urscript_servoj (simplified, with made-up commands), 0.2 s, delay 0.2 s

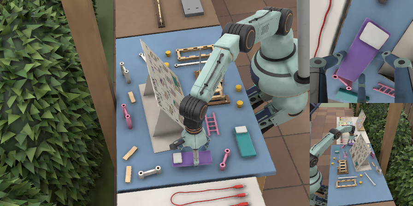R joints -51 56 43 -9 73 146, 413 532 55, 1 1 -100, -4 -100 -1, 70, tips 0 -46 147, 36 22 146, -35 21 146. Torso joints 150. Base. Camera 520 1328 1164, 1 -70 -71, -99 8 -10
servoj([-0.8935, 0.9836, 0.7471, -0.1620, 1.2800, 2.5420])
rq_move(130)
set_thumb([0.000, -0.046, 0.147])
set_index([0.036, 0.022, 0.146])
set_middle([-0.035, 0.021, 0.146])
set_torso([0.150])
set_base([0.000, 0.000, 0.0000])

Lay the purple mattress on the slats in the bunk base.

servoj([-0.9218, 0.6797, 1.1563, -0.1693, 1.1847, 2.3542])
rq_move(156)
set_thumb([0.000, -0.035, 0.145])
set_index([0.030, 0.015, 0.145])
set_middle([-0.030, 0.014, 0.145])
